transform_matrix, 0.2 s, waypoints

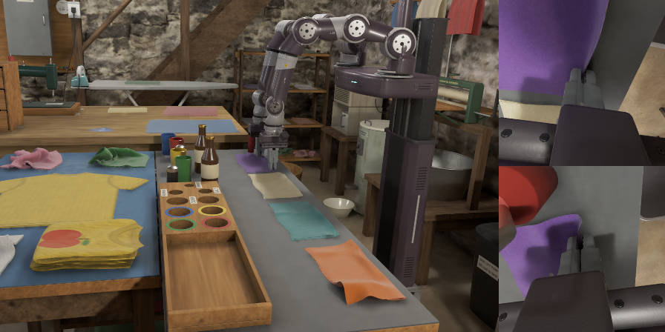R 462 -78 14, 0 0 -100, -100 -1 0, 6. L 457 104 14, -1 1 -100, -100 0 1, 4. Base. Camera 887 1682 486, -20 -94 -28, -98 20 3
right matrix: 0.010 -1.000 0.000 0.462 -1.000 -0.010 -0.003 -0.078 0.003 0.000 -1.000 0.014; gripper: 0.006
left matrix: -0.003 -1.000 -0.007 0.457 -1.000 0.003 0.006 0.104 -0.006 0.007 -1.000 0.014; gripper: 0.004
base: 0.000 0.000 0.000

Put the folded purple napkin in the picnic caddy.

right matrix: 0.009 -1.000 0.001 0.465 -1.000 -0.009 0.000 -0.078 0.000 -0.001 -1.000 0.012; gripper: 0.007
left matrix: -0.005 -1.000 -0.006 0.460 -1.000 0.005 0.004 0.104 -0.004 0.006 -1.000 0.013; gripper: 0.008
